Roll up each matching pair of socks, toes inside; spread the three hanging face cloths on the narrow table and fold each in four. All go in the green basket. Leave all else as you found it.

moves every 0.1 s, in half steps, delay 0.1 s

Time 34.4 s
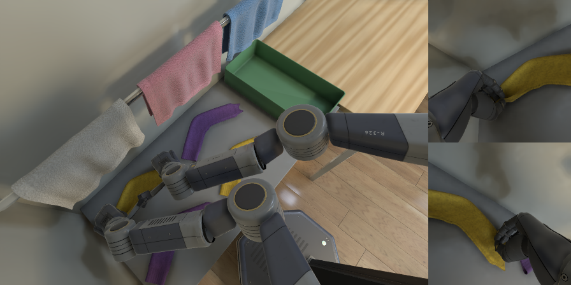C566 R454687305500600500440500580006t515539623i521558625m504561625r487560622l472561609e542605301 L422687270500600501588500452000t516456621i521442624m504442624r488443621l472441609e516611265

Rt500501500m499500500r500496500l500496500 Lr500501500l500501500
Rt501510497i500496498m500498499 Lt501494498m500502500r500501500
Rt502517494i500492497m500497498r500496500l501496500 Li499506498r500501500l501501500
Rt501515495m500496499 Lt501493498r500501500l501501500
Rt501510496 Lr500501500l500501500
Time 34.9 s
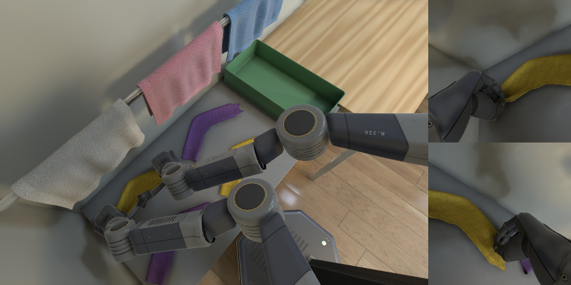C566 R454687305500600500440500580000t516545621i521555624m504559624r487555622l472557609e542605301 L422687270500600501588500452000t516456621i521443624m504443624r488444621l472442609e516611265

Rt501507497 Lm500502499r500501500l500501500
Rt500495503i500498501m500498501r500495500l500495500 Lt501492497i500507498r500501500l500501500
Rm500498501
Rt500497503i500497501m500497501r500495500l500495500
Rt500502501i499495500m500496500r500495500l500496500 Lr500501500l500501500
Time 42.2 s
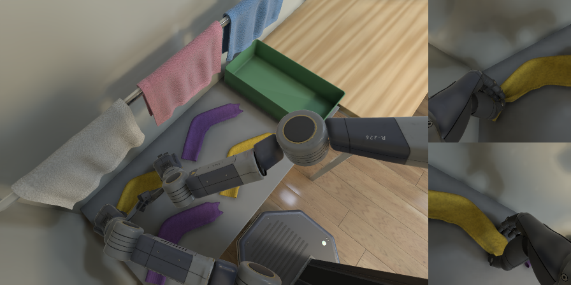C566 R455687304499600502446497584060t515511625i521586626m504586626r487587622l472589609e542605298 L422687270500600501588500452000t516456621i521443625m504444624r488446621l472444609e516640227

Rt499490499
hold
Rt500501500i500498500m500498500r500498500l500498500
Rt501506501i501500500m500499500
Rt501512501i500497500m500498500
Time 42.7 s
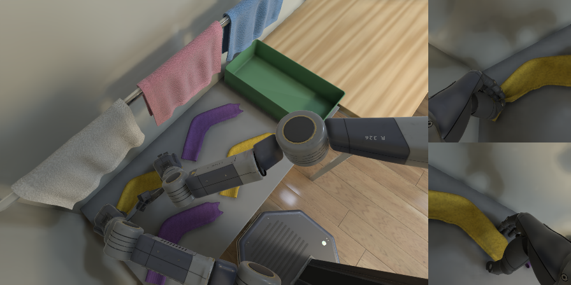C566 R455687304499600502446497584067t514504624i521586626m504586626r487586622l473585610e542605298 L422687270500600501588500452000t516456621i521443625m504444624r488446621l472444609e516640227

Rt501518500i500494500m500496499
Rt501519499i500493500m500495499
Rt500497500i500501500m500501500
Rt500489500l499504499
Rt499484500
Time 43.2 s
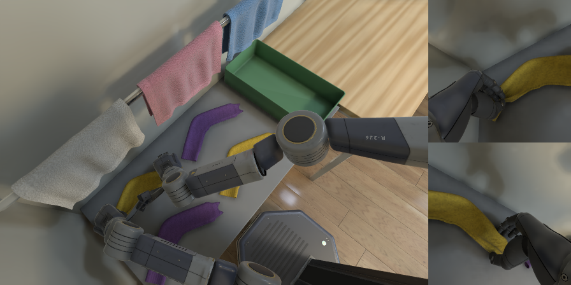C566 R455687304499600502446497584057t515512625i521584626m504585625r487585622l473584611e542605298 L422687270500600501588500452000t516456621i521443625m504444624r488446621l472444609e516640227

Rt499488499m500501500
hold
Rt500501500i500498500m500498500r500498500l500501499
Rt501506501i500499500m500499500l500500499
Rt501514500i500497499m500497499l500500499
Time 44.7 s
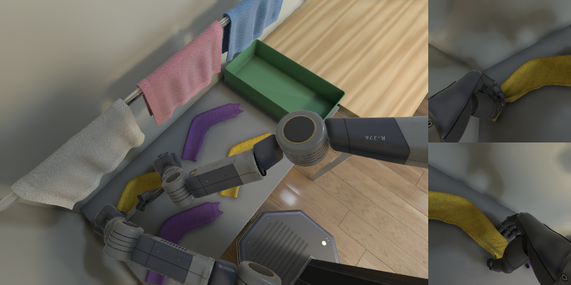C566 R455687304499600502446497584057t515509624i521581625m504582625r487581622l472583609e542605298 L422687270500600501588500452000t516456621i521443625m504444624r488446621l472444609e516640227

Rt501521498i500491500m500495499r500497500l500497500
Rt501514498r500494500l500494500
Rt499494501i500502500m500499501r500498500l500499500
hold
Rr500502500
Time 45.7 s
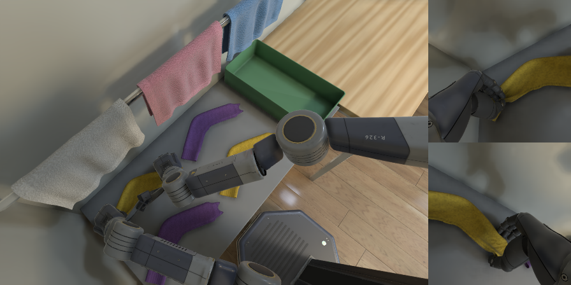C566 R455687304498600502446497584049t515514624i521578625m504578626r487578622l472580609e542605298 L422687270500600501588500452000t516456621i521443625m504444624r488446621l472444609e516640227

Rt501514499i500495500m500497499r500495500
Rt501519497i500491499m500496499
Rt501516497i500492499m500495499r500498500l500498500
Rt501511498i500493499m500494500r500496500l500496500
Rt500504500m500495500r500495500l500495500
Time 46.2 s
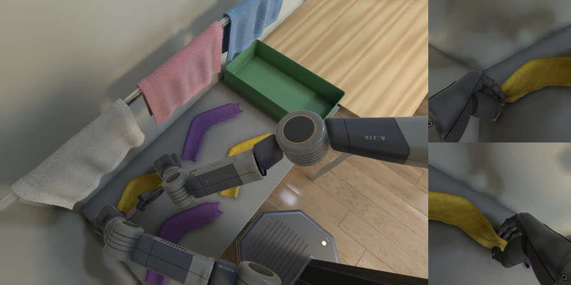C566 R455687304498600502446497584021t516535621i521569624m504572624r487572622l473574609e542605298 L422687270500600501588500452000t516456621i521443625m504444624r488446621l472444609e516640227

Rt499499501i500498500r500495500l500495500
Rt499497501m500497500r500495500l500495500
Rt499496501r500496500l500496500
Rt500499500i500499500l500497500
Rt500504499i500496500m500498500r500498500
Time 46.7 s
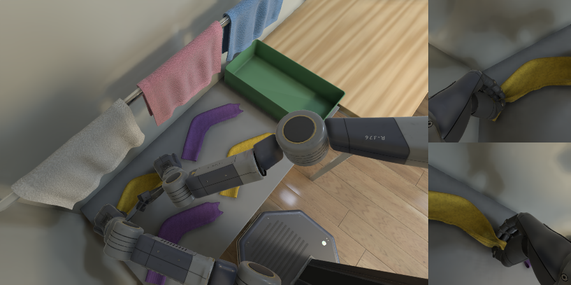C566 R455687304498600502446497584019t515533623i521567624m504567624r487565622l473567609e542605298 L422687270500600501588500452000t516456621i521443625m504444624r488446621l472444609e516640227

Rt501508498i500495499m500497499l500499500
Rt501509497i500494499m500496499l500499500
Rt501508498r500498500l500498500
Ri500497500m500497500l500498500
Rt500503500i500497500r500498500l500498500
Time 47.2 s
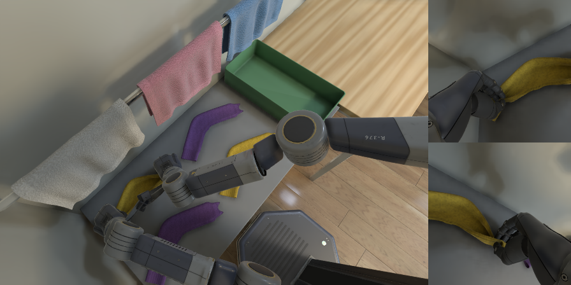C566 R455687304498600502446497584004t517543620i521560623m504563624r487562622l473564609e542605298 L422687270500600501588500452000t516456621i521443625m504444624r488446621l472444609e516640227

Rt500503499m500498500r500498500l500498500
R504496499t500504499i500496499m500497500r500497500l500497500
hold
Rt500505499i500496499r500498500l500498500
Ri500495499m500498500l500498500
Rr500499500
Rt500506498i499494498m500497499r500498500l500498500
hold
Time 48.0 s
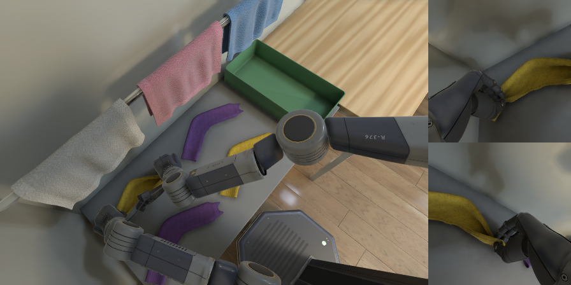C566 R455687304498600502446497584001t516543621i521559624m504559624r487557622l472559609e542605298 L422687270500600501588500452000t516456621i521443625m504444624r488446621l472444609e516640227

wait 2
R503494501 L504494499
R504488499 L504488499
R507480500r500499500 L504482499
R508476502i500493498e500486522 L507476500
R513472501 L513472501
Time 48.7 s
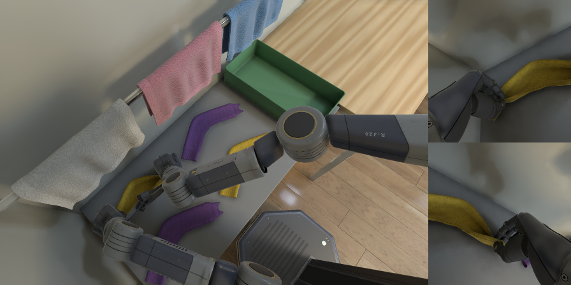C566 R456684304498600502446497584001t516543621i520559624m504559624r487556622l472558609e542603302 L422684270500600501588500452000t516456621i521443625m504444624r488446621l472444609e517640227

R517470500 L517470500
R520470501t500507498m500497500l500499500 L520468501
R523468501 L523468501
R529468504 L529468504
R540466509t500508497i500492498m500497499r500499500l500499500 L539466507
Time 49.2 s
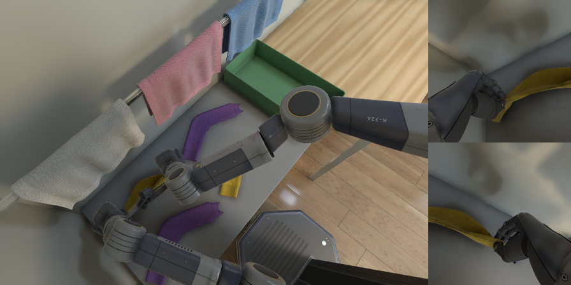C566 R461676304498600502446497584000t516543622i521559625m504558625r488556622l472558609e545600313 L427676270500600501588501452000t516456621i521443625m504444624r488446621l472444609e520642226

R551466514l500499500e530486557 L551466514
R560466517m501496499 L561466519
R567468520t500509497r500499500l500499500 L565468521
R568474521i499492497 L568474521
R566484523i499491497m500496498r500499500l500499500e548494549 L567482520
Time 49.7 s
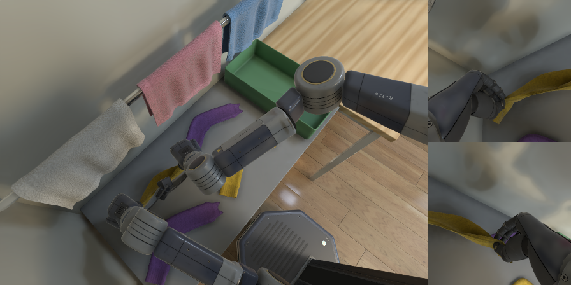C566 R476667309498600502446497584000t517543622i521559625m504558625r488554622l472556609e557598330 L442667275499600501588501452000t516456621i521443625m504444624r488446621l472444609e527644221

R564492519t500510496r500499500e545494542 L565490521
R561496519l500499500e544498536 L561496521
R560498520 L560500520
R560498520 L560500520
R561500519 L560498520
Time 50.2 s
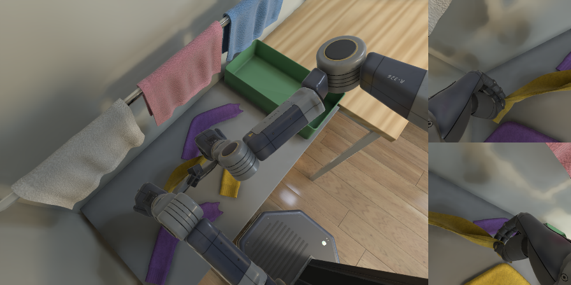C566 R494666316498600502446497584000t516543622i520559625m504557625r488553622l472555609e570598340 L461666282500600501588501453000t516456621i521443625m504444624r488446621l472444609e532646215

R560500520e551496528 L561500519
R561500521e550492527 L560500520
R561500521e552494523 L561500521
R560502520e555496520 L561500521
R561502521e557492519 L561502521
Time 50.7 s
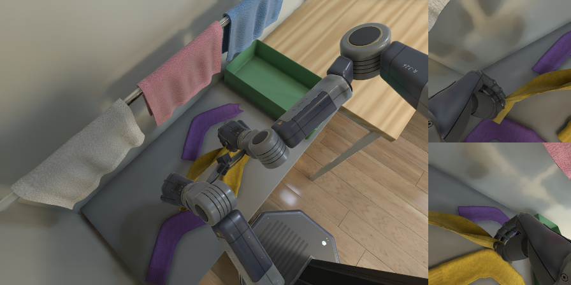C566 R511666322498600502446497584000t516543622i520559625m504557625r488553622l472555609e585597347 L477666288500600501588501452000t516456621i521443625m504444624r488446621l472444609e534646211

R561502521 L561502521499500498500
R562502523 L563502522
R562502523 L562502523
R562502523e560482510 L562504523
R562504523e559476508 L562504523
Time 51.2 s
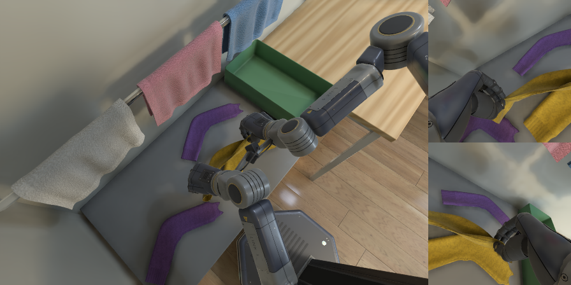C566 R528667329498600502446497584000t516543622i520559625m504557625r488553622l472555609e603594352 L495667295500600500588500453000t516456621i521443625m504444624r488446621l472444609e535646212

R555504520 L555504520
R547504516 L548504518
R537504511 L535504512
R526502509 L524502507
R512500504 L511500502
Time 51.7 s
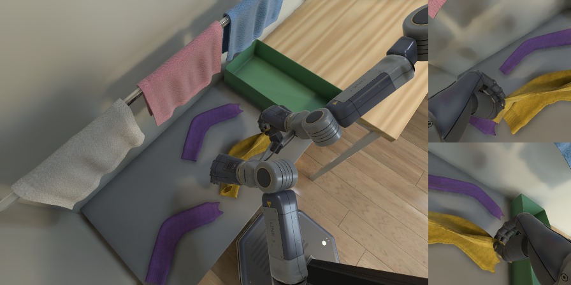C566 R539668334498600502446497584000t516543622i520559625m504557625r488553622l472555609e616590352 L506668300500600500588500453000t516456621i521443625m504444624r488446621l472444609e535646214

hold
hold
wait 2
R499500498
R498500497 L498500497
hold
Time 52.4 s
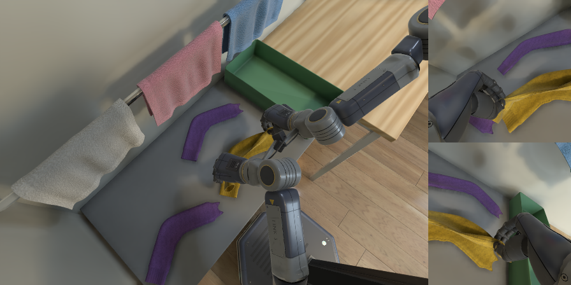C566 R540668334498600502446497584000t516543622i520559625m504557625r488553622l472555609e616590352 L507668300500600500588500452000t516456621i521443625m504444624r488446621l472444609e535646214

hold
hold
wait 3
R497502499 L499502498
R497506502 L498506501
R493510505 L495510503
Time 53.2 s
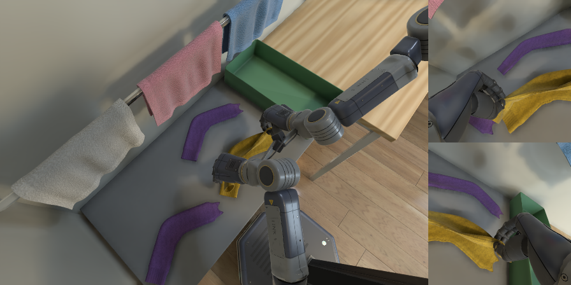C566 R539669335498600502446497584000t516543622i520559625m504557625r488553622l472555609e616591352 L506669300500600500588500452000t516456621i521443625m504444624r488446621l472444609e535646214

R493512505 L493514505
R492516503e488504501 L492516503
R494520502 L494518502
R496520501 L497522499
R499520498 L501522497
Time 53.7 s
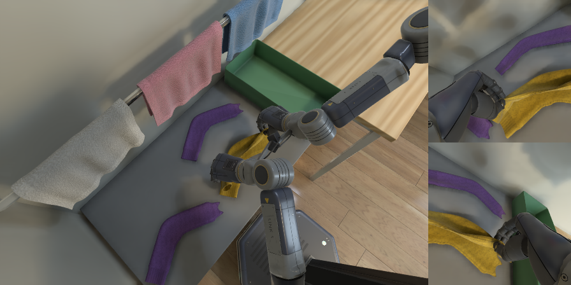C566 R537675336498600502446497584000t516543622i520559625m504557625r488553622l472555609e614593352 L505675302500600500588500453000t516456621i521443625m504444624r488446621l472444609e535646214

R502522496 L502522496501500502500
R505522494 L505522494
R507520493 L507520493
R507518493 L506520491
R508516490 L508518490
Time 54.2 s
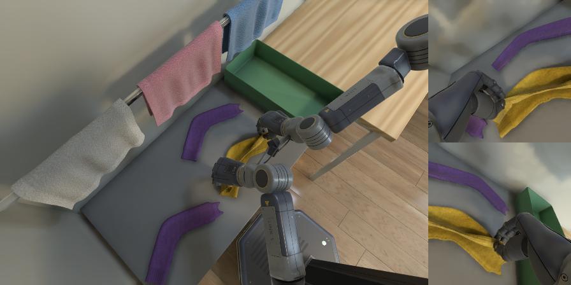C566 R539681335498600502446497584000t516543622i520559625m504557625r488553622l472555609e614597350 L506680301500600500588500453000t516456621i521443625m504444624r488446621l472444609e535646211

R509514489e496506498 L511516488
R509512489 L513514487
R509510489 L511512488
R508506490 L508508490
R507504493 L504504492
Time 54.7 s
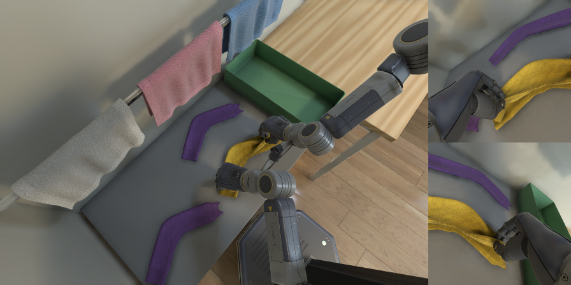C566 R541684333498600502446497584000t516543622i520559625m504557625r488553622l472555609e615599349 L508684298500600500588500452000t516456621i521443625m504444624r488446621l472444609e535646207

L504500495
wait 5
Rt500508497i500491497 Lt501493498i500507498m500501499
Rt499502499i500494498m500498499r500502500l500502500 Lt501495498i500506498
R501498497t499493502i501500500m500503500r500507500l500507500 Lt501496499m500501500
R501496497t499490502i500502500m500504500r500508500 L499498498t500502500i500502499m500499500r500497500l500497500
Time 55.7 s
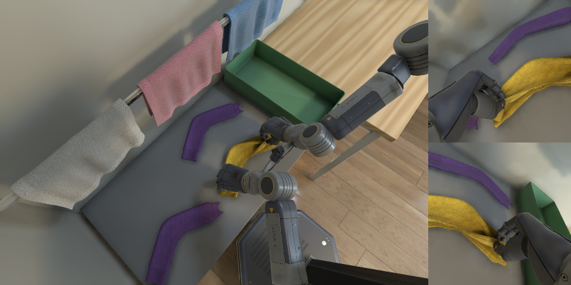C566 R542684333498600502446497584001t516542622i521559625m504557625r488554622l472556609e615599349 L509684298500600500588500452000t516456622i521443625m504443624r488446621l472444609e535646207

Rt499489502l500506500 Lt499508502i500499500m500497501r500494500l500494500
Rt499494501 Lt499510503i500497501r500494500l500494500
Rt500495500i500504500m500503500r500504500l500505500 L501498497t500512502i500494501m500495501r500493500l500493500
R499498498 L501496497t500507501
R501496497t500495500i500506500m500506500r500506500l500506500 Lt500506500i500494500m500495500r500494500l500494500
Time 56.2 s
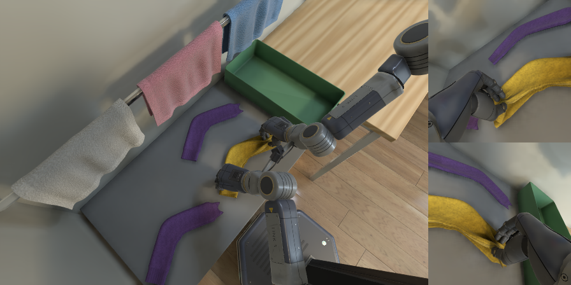C566 R542684333498600502446497584018t515530624i521563625m504563625r488564622l472566609e615599349 L509684298500600500588500452015t515469624i521438626m504438625r488438621l472436609e535646207

R501496497r500504500 L502496499i500496500
R501496497t500494500i500506500m500506500r500506500l500506500 Lt500505500i500495500m500495500r500495500l500495500
R501494497 L501496497
Rt500494500i500506500m500506500r500506500l500506500 L501496497t500506500i500495500m500494500r500495500l500495500
R499496498 L501496497t500504500m500496500
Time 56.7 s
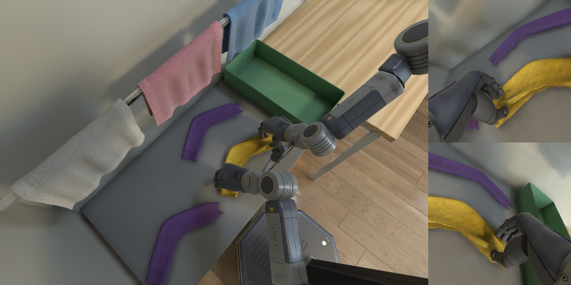C566 R542683332498600502446497584032t515523624i521571625m504571625r487572622l472573609e615599350 L509683298500600500588500452028t515474624i521432626m504432625r488431621l472429609e535646207

R499496498t500494500i500506500m500506500r500506500l500506500 L499494498t500506500i500494500m500494500r500494500l500494500
R501494497t500495500 L499494498i500496500r500496500l500496500
R501494497t500493500i500506500m500506500r500506500l501506500 L501494497t500506500i500494500m500495500r500494500l500494500
R501494497 L501494497
R501492497t500494500i500506500m500506500r500506500l501504500 L502494499t500506500i500495500m500495500r500495500l500495500
